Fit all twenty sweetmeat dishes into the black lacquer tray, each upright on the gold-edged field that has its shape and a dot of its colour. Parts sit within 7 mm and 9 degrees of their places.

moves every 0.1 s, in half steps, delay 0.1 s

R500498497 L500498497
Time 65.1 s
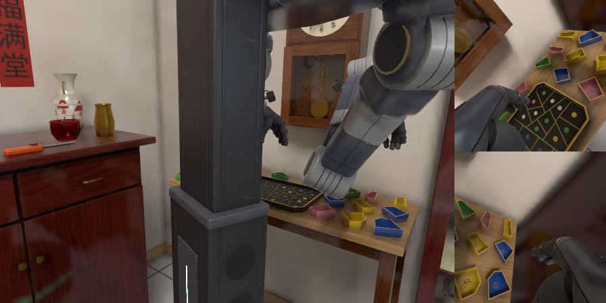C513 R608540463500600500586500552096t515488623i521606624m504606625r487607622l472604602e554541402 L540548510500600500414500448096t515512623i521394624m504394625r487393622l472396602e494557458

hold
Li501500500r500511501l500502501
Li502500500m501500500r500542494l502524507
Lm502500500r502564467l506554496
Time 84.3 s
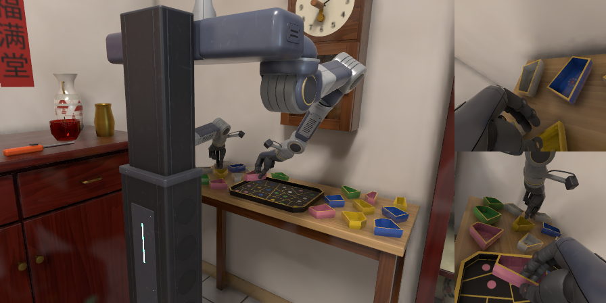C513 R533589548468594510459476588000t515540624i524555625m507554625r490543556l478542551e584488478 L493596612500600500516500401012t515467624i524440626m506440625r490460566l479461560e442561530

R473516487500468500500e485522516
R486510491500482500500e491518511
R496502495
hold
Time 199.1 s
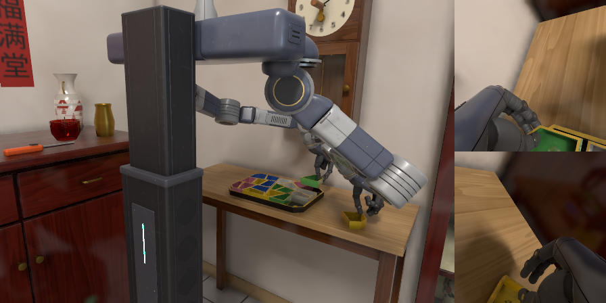C513 R614597479500600500599500485013t515533625i524560626m506560625r490540566l479539559e591544404 L597589545488599498402488487000t515460624i524446625m507446625r490457556l478458551e500524540

Re548426519
Re544424526
Re535430525
hold
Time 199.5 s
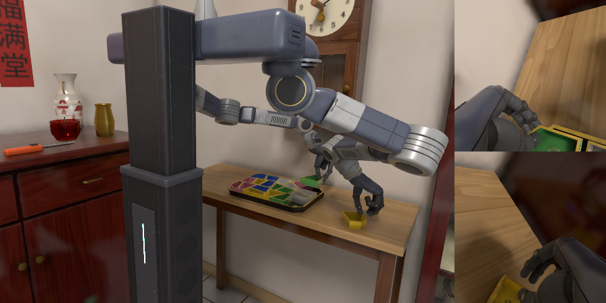C513 R613597479500600500599500485013t515533625i524560626m506560625r490540566l479539559e602528408 L597589545488599498402488487000t515460624i524446625m507446625r490457556l478458551e500524540

hold
hold
hold
R499504498 L497510500497502500500
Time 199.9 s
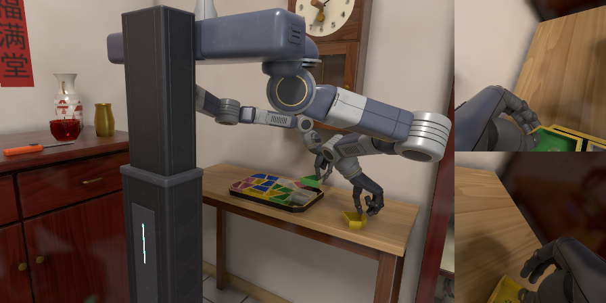C513 R613597479500600500599500485013t515533625i524560626m506560625r490540566l479539559e604523410 L597589545488599498402488487000t515460624i524446625m507446625r490457556l478458551e500524541

R500508497e501500504 L497522500497504500500
R499510498e501500504 L496524498
R497510500 L497520500
R496514498 L497522500
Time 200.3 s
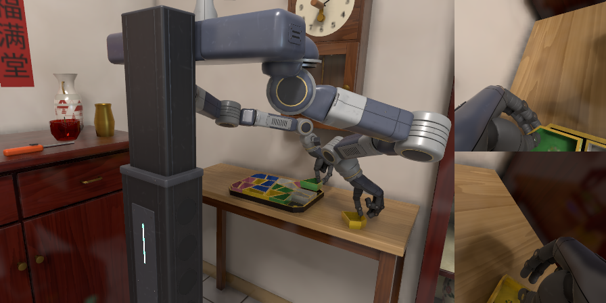C513 R614598479500600500599500485013t515533625i524560626m506560625r490540566l479539559e604523410 L597593545488599497401487489000t515460624i524446625m507446625r490457556l478458551e500526539

R499514498 L496526498
R499510498 L496524498
R497506500t500505500i500495500m500496500 L497520500t500490496i499504498m499504498
Rt500506500m500495500 L497510500t500497499i500501500m500501500
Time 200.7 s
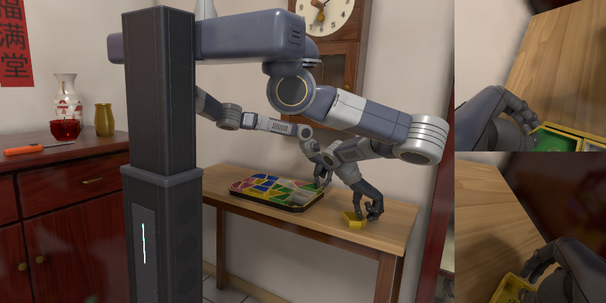C513 R614601479500600500599500485013t515533625i524560626m506560625r490540566l479539559e604525410 L597599545488599497401487489000t515460624i524446625m507446625r490457556l478458551e501528537

R497500500i500494500m500495500 Lt501500500i500498501m500499501
R498500501t500505500i500494500m500495500 Lt501501500i500496501m500497501
Rt500505500i500494500m500495500 Lt500502499i500494500m500495500
Rt501503499i499498499m500499499 Lt500503499i501493500m500494500
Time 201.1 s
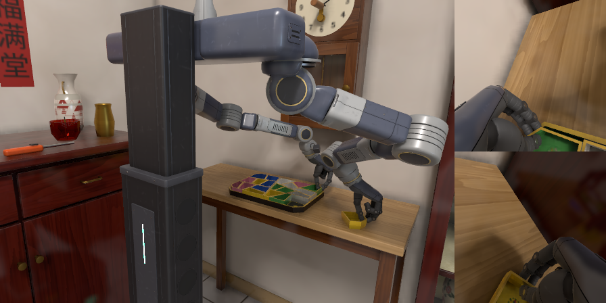C513 R614602479500600500599500485002t515538625i524555626m506555625r490540566l479539559e603525411 L597599545488599497401488489001t515463625i523447625m506446625r490457556l478458551e502528536

Rt501509497i498496498m499498498r500500498l500500499 Li501493501m501494501
Rt502514494i498494496m499496496r500500497l500500497 Li501492502m501494501
R497498500t502516493m499495497 L494502500i501492502m501494502
R497486500t503517494i499492497m500493498r500500497 L494494500i501491502m501494502
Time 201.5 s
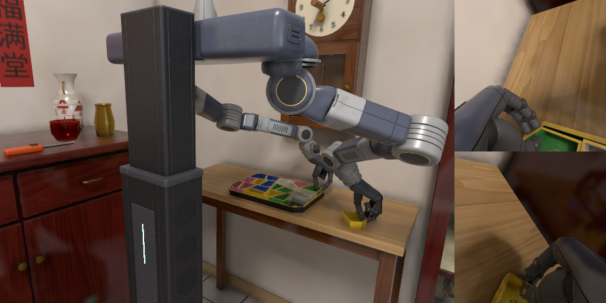C513 R614602479500600500599500485000t514539625i523553626m506554625r490540565l479539558e603525411 L597600545488599497401488489007t514466624i523445623m507443624r490457556l478458551e502528536

R499472498i498491497m500492498r500500497l501501498 L496486498i501491502m500495502
R499460498t502515495l501501498e506480498 L497476500i500497501
R497452500r500500497l501501498e508474501 L493468501i500502500m499501500r500501502l500500502
R490454504500502500500r500500497l500500498e507480505 L479468503500490500500i500504500r500502506l501502505e480484528
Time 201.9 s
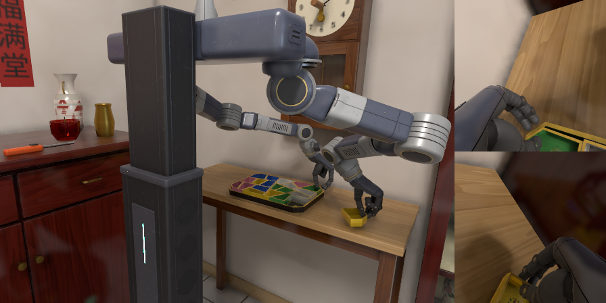C513 R614597479500600500599500485000t515539625i524552626m507553625r490540561l479540555e604523410 L597597545488599497401487489015t515466624i524435626m507437626r490457556l478458551e501527537

R484462509500506500500 L463472509499478498500t500501501r500501504l501503505
R476472515501510502500r500501497l500500498 L438476514500466497500m500501500r500501503l500501504
R469482519500512503500 L416480520500456497500r500502504l500500502
R460492521500512503500 L398482523500448497500l500500502
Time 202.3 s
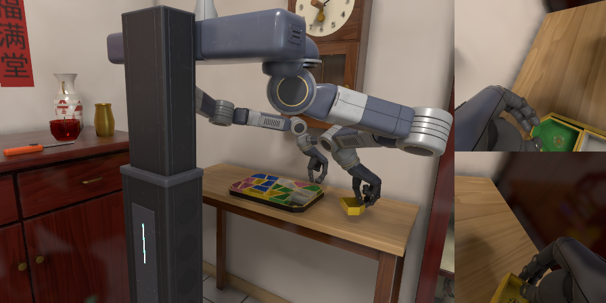C513 R611589481499600501598501481000t515539625i524552626m507553625r490540558l479540553e605521412 L589591547489599496404489474013t514467624i524439626m506439625r490459561l478460556e491525546

R456496525500512503500r499501499l500501499e498518549 L386484525502446499500e408502540
R457498527500514503500e496518551 L382484526502446499500r500500502l500500502e408502532
R457500527501514502500e494520551 L382482528502444499500l500500501e412508521
R454500527501514502500r500502499e491518550 L382484528502444499500r500499501e417512511
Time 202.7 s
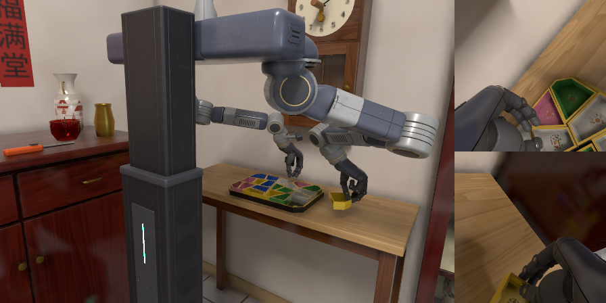C513 R602588486497600501596503472000t515539625i524552626m507553625r490541557l478541552e605525422 L566588553494600494422492439013t514467625i524439626m506439625r490461564l478460558e470526556

R456498525500514503500e493506553 L382484526503446500500r500499501l501501501e420512506
R457498527501514504500e496494556 L382484526503446500500e425512499
R457498527503514503500e496486556 L383484527501444502500e427512495
R457498527501512502500e493484556 L383486527501444502500e431510491
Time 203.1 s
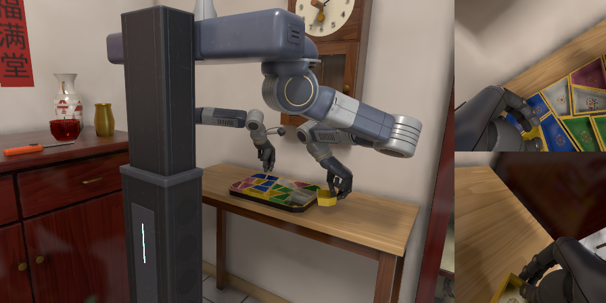C513 R593588492495600502592505461000t515539625i524552626m507553625r490543556l478542551e603526433 L540584559499600494453495412013t514467625i524439626m506439625r490460566l479461559e451529557

R458500525500512503500e490486556 L383486527503446503500e433508487
R458498525501514504500e489488555 L383484527503446503500e433508484
R456498525503514503500e485496550 L383484527503444503500e435508480
R456498525503514503500e482496550 L383484524503444503500e437506476
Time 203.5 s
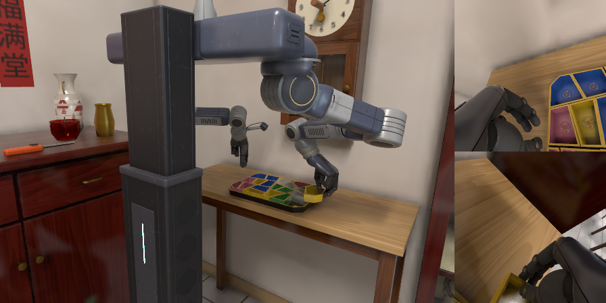C513 R583588499494600503587507452000t515539625i524552626m507553625r490543556l478542551e602523446 L515580566501600496493496400013t514467625i524439626m506439625r490460566l479461560e435531554

R457500524503514503500e482490547 L386484525503446503500e441504475
R463500521503512503500e483496541 L396486524503448503500e452506475
R469502519501510502500 L411488519501452504500e466506479
R479506513501508502500 L437492513501462504500e480504486
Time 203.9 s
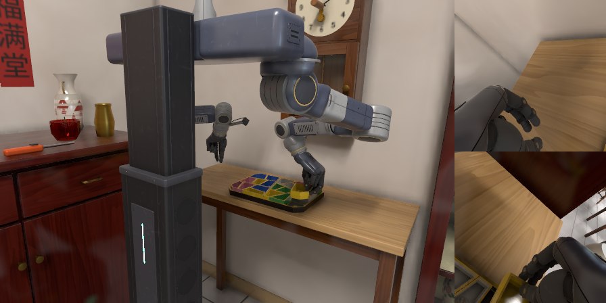C513 R574588505493600505582509443000t515539625i524552626m507553625r490543556l478542551e598522456 L490577571502600499534499406013t514467625i524439626m506439625r490460566l479461560e421532548

R487510506501506502500 L463496509500476503500
R493506501 L481498503500488503500
hold
hold
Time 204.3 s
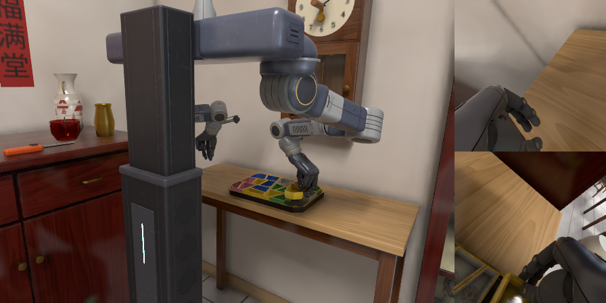C513 R570590507492600506579510440000t515539625i524552626m507553625r490543556l478542551e595524459 L480576574500600500552500415013t514467625i524439626m506439625r490460566l479461560e417533546

hold
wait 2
R502500496 L502498496
hold
Rt503517494
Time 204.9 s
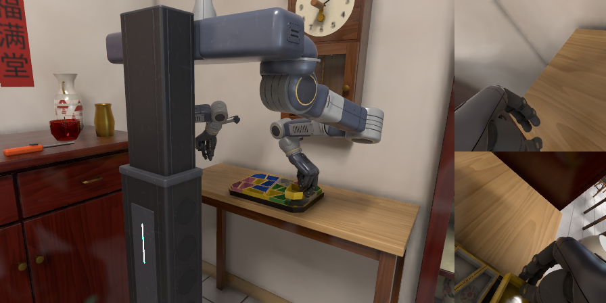C513 R571590507492600506579510440000t515539625i524552626m507553625r490543556l478542551e595524459 L481576574500600500553500415013t514467625i524439626m506439625r490460566l479461560e417533546

hold
hold
R503508497494508505500
R506516498488514508500
R504520499 L502500499
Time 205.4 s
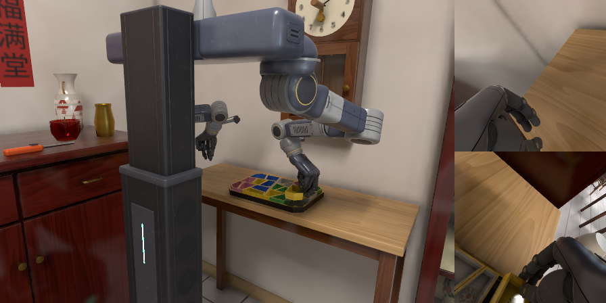C513 R571591506490599503576510436000t515539625i524552626m507553625r490543556l478542551e595525459 L481576574500600500553500415013t514467625i524439626m506439625r490460566l479461560e417533546

R502520499
R500522497 L500498497
R500526497
R500526497
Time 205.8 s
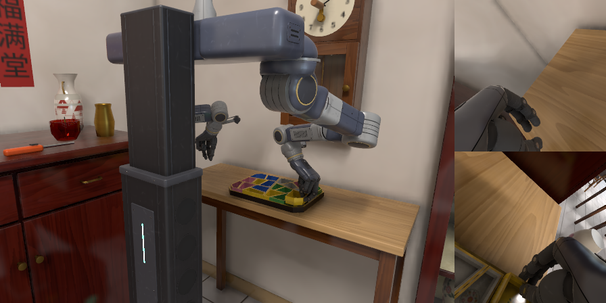C513 R571596506489599501575509434000t515539625i524552626m507553625r490543556l478542551e594527459 L481576574500600500552500415013t514467625i524439626m506439625r490460566l479461560e418533546

R499522498t502513496i498494498m499495498
R499512498t501504499i499498499m500498499
Rt500499500i500502500m500501500
Rt500499499i500503500m500503500
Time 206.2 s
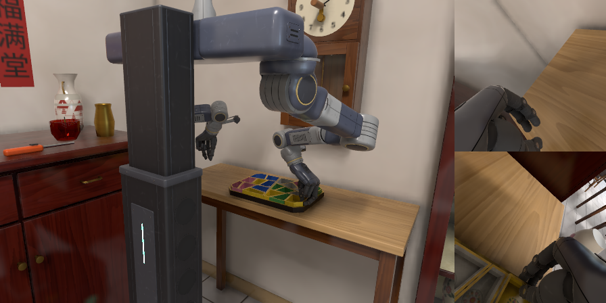C513 R572599506490599501575509434000t515537625i524552626m506553625r490543556l478542551e593529459 L481576574500600500553500415013t514467625i524439626m506439625r490460566l479461560e418533546

Rt500498499i500505500m500504500
Rt500497499i501506500m500505500
Rt501495500i501511501m500506500r500498504l500499502
Rt501497500i501511501r500499504l501498506
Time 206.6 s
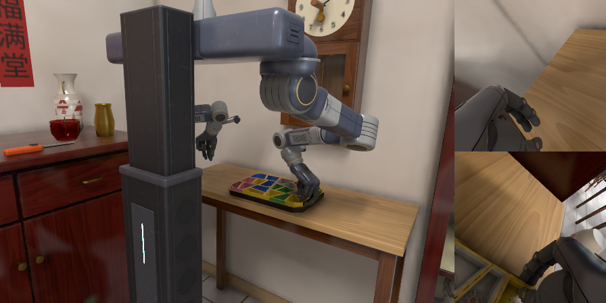C513 R572600507490599502575509435006t514534624i523554624m506557625r490543556l478542551e593529459 L481576574500600500552500415013t514467625i524439626m506439625r490460566l479461560e418533546

Rt501499500i500512502r500498507
Rt500501500i501511502m500503501l500499502
Ri501511503m500503501r500500503l500500502
R500494494i500501501r500500502l500500502
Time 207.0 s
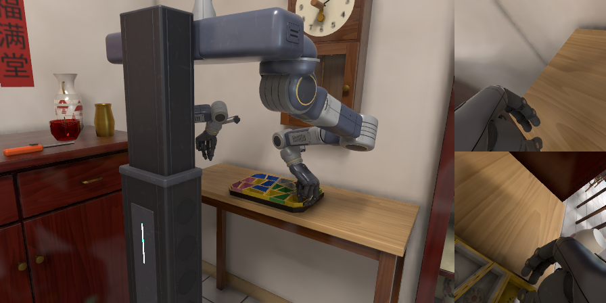C513 R571600507489599501575509435014t515532624i524565625m506559624r490541563l479539557e592529459 L481576574500600500553500415013t514467625i524439626m506439625r490460566l479461560e418533546

R499484496i500495500m500504502r500500502l500500502
R500476497m500501501r500500502l500500502e507486502
R502470496m500499500r500500502e508482501
R514464485499494498500e518478487
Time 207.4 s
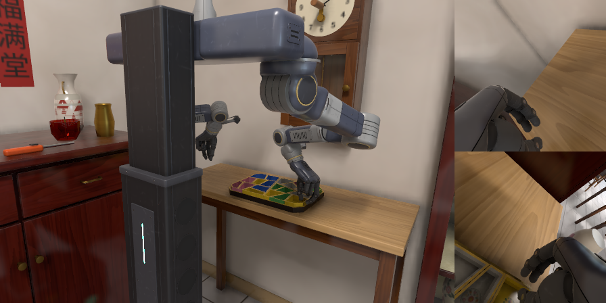C513 R571596506489599501575509435014t515533625i524562626m506562626r490541565l478539559e593528459 L481576574500600500553500415013t514467625i524439626m506439625r490460566l479461560e418533546

R529458469499484496500e532456475
R550452448500474494500e546434455
R569444433501468492500e552426429
R574444423501466489500e548432408
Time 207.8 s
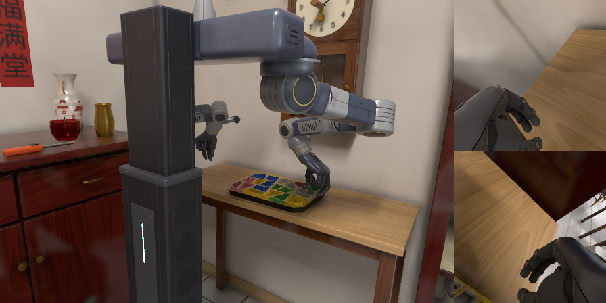C513 R580586498493600500584506446013t515533625i524561626m506561625r490541566l478539560e600518453 L481576574500600500552500415013t514467625i524439626m506439625r490460566l479461560e418533546

R571450426501466489500e538436401
R552464444501474492500e523450422
R532476467500482494500
R514488485
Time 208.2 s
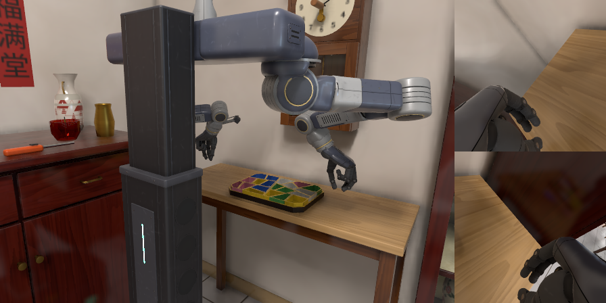C513 R594577484500600500594500467013t515533625i524561626m506561625r490541566l478539560e608505434 L481576573500600500552500415013t514467625i524439626m506439625r490460566l479461560e418533546

hold
hold
hold
hold
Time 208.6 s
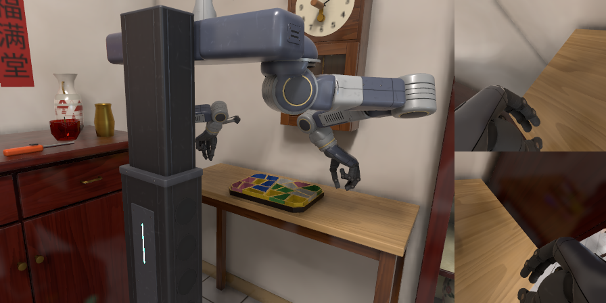C513 R595576484500600500595500469013t515533625i524561626m506561625r490541566l478539560e609503430 L481576574500600500553500415013t514467625i524439626m506439625r490460566l479461560e418533546

hold
hold
hold
hold
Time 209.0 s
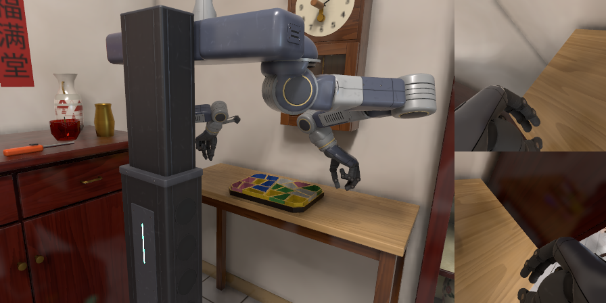C513 R595576484500600500595500468013t515533625i524561626m506561625r490541566l478539560e609503430 L481576574500600500553500415013t514467625i524439626m506439625r490460566l479461560e418533546

hold
hold
hold
hold
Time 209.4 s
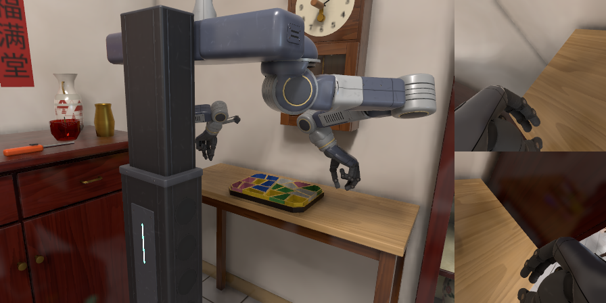C513 R595576484500600500595500468013t515533625i524561626m506561625r490541566l478539560e609503430 L481576574500600500552500415013t514467625i524439626m506439625r490460566l479461560e418533546

done
